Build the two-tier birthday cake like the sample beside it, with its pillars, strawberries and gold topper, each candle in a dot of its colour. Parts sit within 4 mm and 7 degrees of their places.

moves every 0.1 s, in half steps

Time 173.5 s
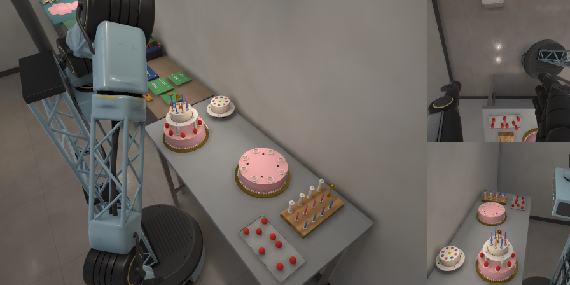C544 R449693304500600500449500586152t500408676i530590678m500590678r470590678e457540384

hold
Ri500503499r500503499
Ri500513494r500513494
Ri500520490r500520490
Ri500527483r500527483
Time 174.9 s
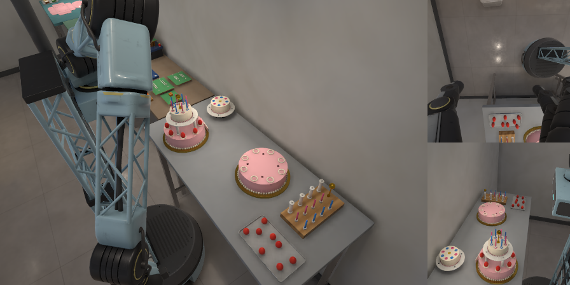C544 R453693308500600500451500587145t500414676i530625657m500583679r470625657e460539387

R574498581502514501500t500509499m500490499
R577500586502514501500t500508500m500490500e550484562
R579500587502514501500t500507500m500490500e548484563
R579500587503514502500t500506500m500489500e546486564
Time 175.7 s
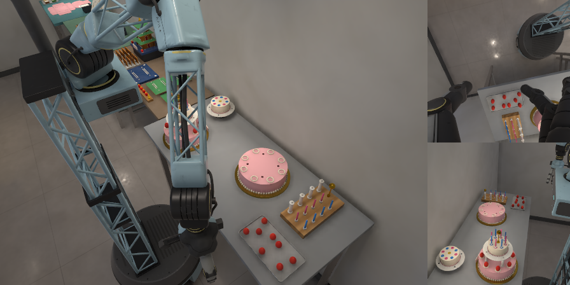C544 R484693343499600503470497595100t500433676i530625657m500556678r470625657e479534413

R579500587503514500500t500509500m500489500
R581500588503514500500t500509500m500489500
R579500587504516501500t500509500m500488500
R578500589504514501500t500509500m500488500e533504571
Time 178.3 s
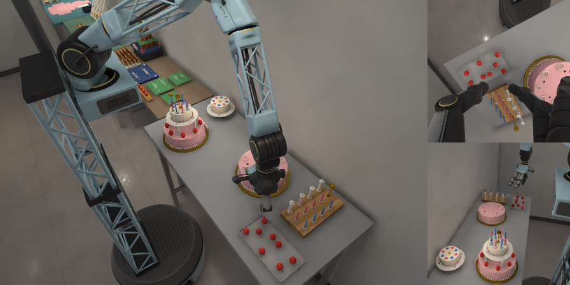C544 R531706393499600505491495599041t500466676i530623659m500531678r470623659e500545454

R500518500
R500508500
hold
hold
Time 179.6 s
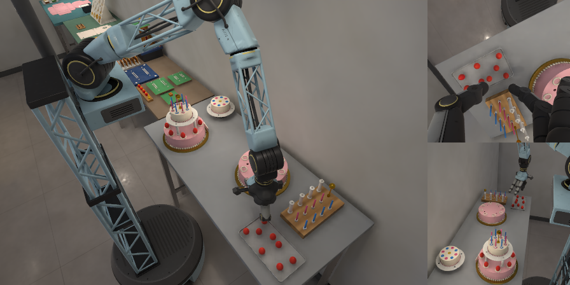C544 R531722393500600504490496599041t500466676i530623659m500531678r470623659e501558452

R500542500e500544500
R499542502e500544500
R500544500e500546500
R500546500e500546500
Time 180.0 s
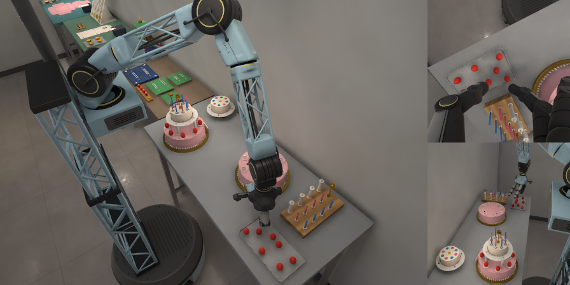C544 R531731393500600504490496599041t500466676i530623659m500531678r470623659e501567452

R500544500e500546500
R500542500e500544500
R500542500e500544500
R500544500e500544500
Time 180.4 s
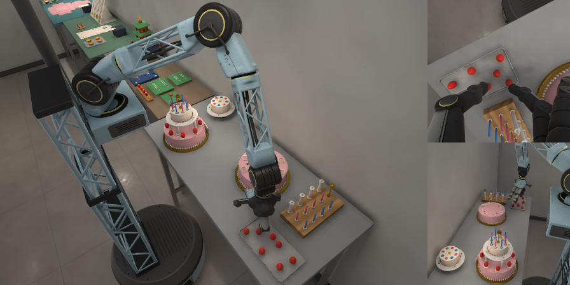C544 R531740393500600504490496599041t500466676i530623659m500531678r470623659e501576452

R500544500e500544500
R500544500e500544500
R500538500e497540500
R499528502e496532502
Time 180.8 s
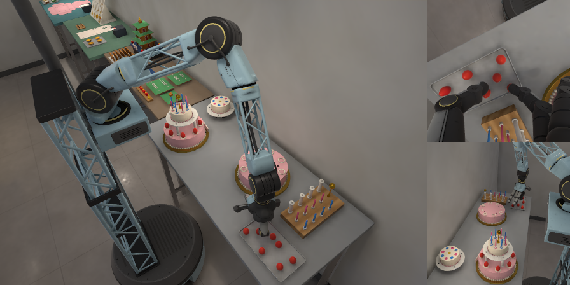C544 R531748393500600504490496599041t500466676i530623659m500531678r470623659e501585452

hold
hold
R500500500
hold
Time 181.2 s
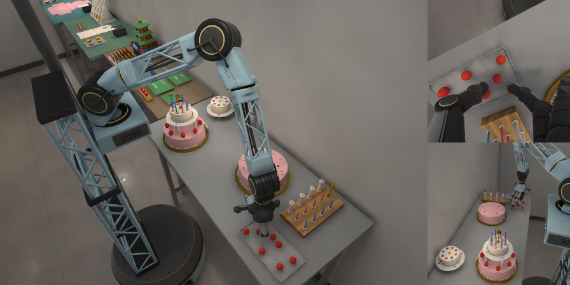C544 R531749393500600504490496599041t500466676i530623659m500531678r470623659e501586453

hold
hold
R497510498
R495522496
R495534496
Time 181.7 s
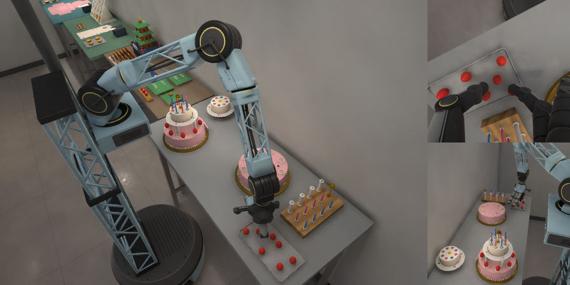C544 R530751393499600504490496599041t500466676i530623659m500531678r470623659e501588452

R500538497
R500536500
R500530500
R500518500
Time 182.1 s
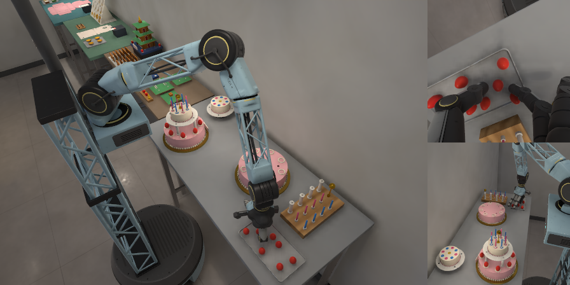C544 R530758393499600504490496599041t500466676i530623659m500531678r470623659e503593450

R498512499
hold
hold
hold
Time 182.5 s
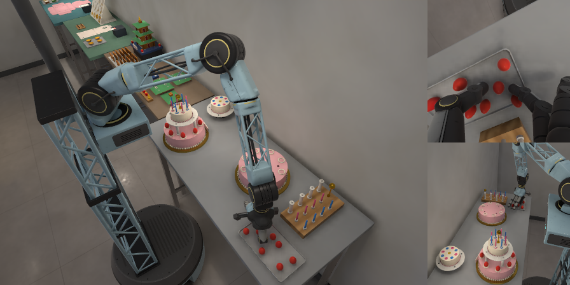C544 R530759393500600504490496599041t500466676i530623659m500531678r470623659e503594449

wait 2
Rt500503500i500502498m500496500r500502498
Rt500505500m500495500
Rt500505500m500495500
Rt500505500m500495500
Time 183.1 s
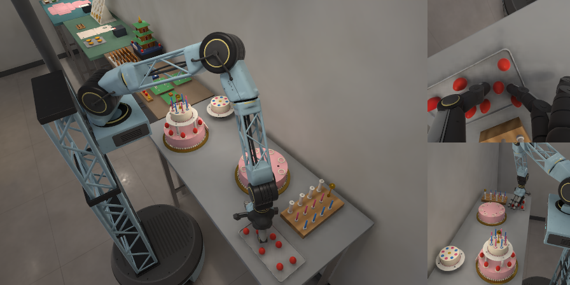C544 R530759393500600504490496599032t500471676i530622659m500526678r470622659e503594449

Rt500505500m500495500
Rt500505500m500495500
Rt500505500m500495500
Rt500505500m500495500
Rt500500501m500499500
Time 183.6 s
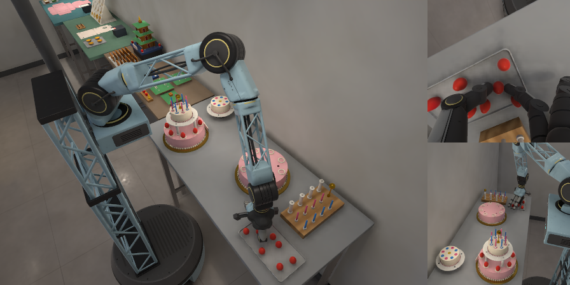C544 R530759393500600504490496599022t500476676i530622659m500521678r470622659e503594449

Rt500502499i500501499m500495498r500501499
R500492503i500498501r500498501
R500478503t500504498i500497502m500494498r500497502
R506456512500494500500t500504499i500498502r500498502
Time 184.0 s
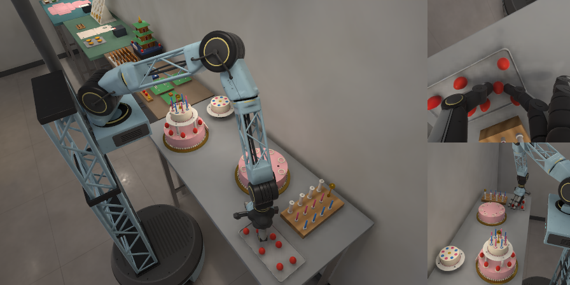C544 R530757393500600504490496599020t500476676i530617664m500520678r470617664e503593450

R514434531502486501500e485450532
R527426554502478501500i500502498r500502498
R537430572500470500500
R542444583500464500500
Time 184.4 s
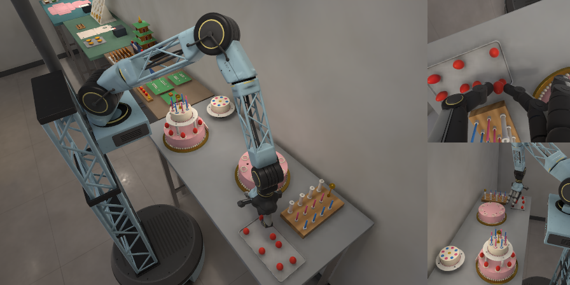C544 R534746400499600505479495598019t500477676i530615665m500520678r470615665e500582459

R544452590500462500500
R544462590500462500500
R545468591500462500500e490480558
R547474593500462500500e490484555
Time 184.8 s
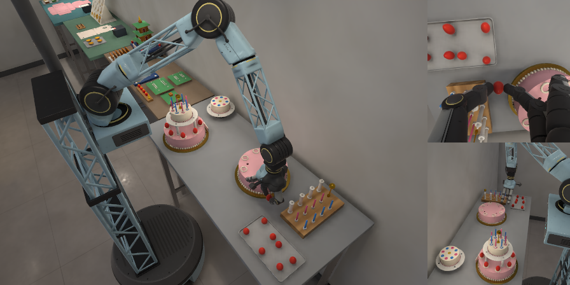C544 R544736420498600504451496587019t500477676i530612668m500520678r470612668e497576472

R545478591500462500500e492490552
R545482591500462500500e493494551
R548486591500462500500e496498548
R545492591502462501500e497504546
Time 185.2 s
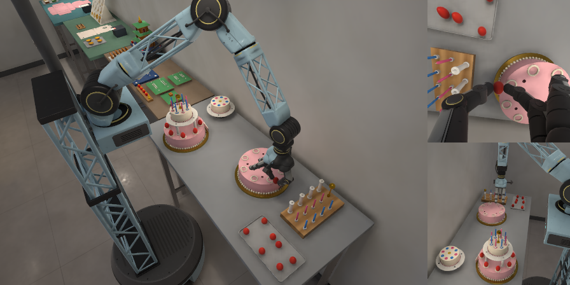C544 R553732439497600503430496571019t500477676i530612668m500520678r470612668e496575483

R545498591502462501500e500510543
R540506582500466500500
R534514567501472498500
R521522544501482498500
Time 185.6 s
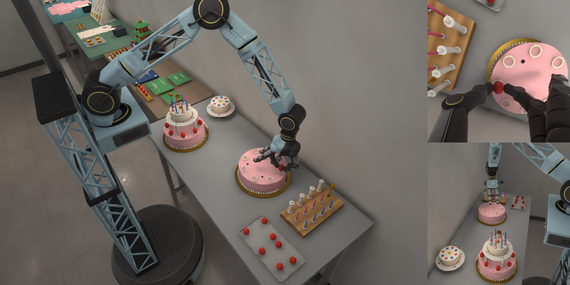C544 R561733455496600502415495552019t500477676i530612668m500520678r470612668e496578491

R511522521
R503516505500498500500
hold
hold
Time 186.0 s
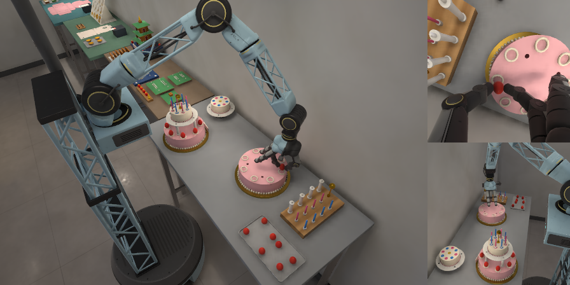C544 R563736458496600503413495549019t500477676i530612668m500520678r470612668e497581492

hold
hold
R500500500
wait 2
R498506499
R498514496
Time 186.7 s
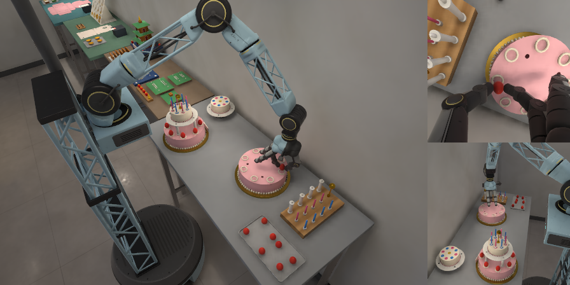C544 R563736458496600503413495549019t500477676i530612668m500520678r470612668e498581492

R498518496
R500514497
R499510502
R499506502
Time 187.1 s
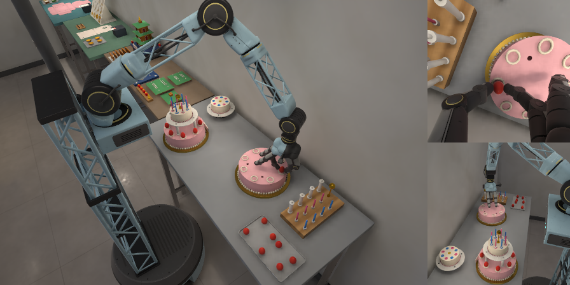C544 R562739457496600503413495549019t500477676i530612668m500520678r470612668e499583491

hold
hold
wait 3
Rt500502499i500503498m500498499r500503498
Rt500501500i500501500m500499500r500501500
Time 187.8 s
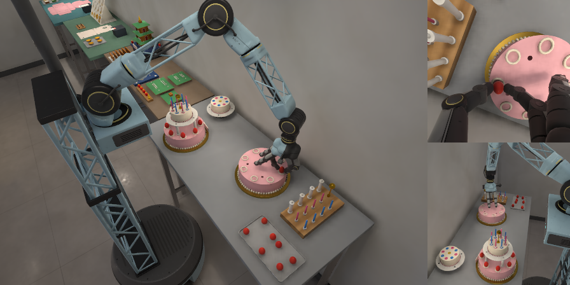C544 R562740457496600503413495549020t500477676i530612668m500520678r470612668e499583491

Rt500499500m500501500
hold
Rt500498500m500501500
Rt500498500m500501500
